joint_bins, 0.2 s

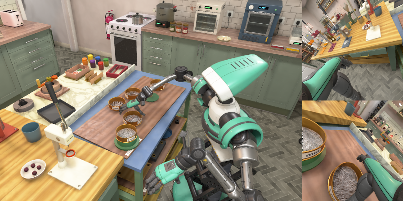R joints 73 77 -71 116 -128 67 -120, 517 -333 70, -1 0 -100, 97 -26 -1, 96, tips 15 -37 106, 21 130 107, 4 131 108, -13 131 104, -30 124 85. L joints 52 68 -2 113 71 -103 22, 459 380 295, 0 0 -100, -100 0 0, 96, tips 15 12 123, 21 -106 124, 4 -106 125, -13 -107 122, -28 -104 102. Torso joints 236. Base. Camera 607 881 1051, -15 -80 -57, -99 17 2

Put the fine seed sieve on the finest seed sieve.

123 127 125 127 122 123 132 255 128 128 128 128 128 128 128 128 128 128 128 128 128 128 128 128 128 128 128 128 128 128 255 128 128 128 128 128 128 128 128 128 128 128 128 128 128 128 128 128 128 128
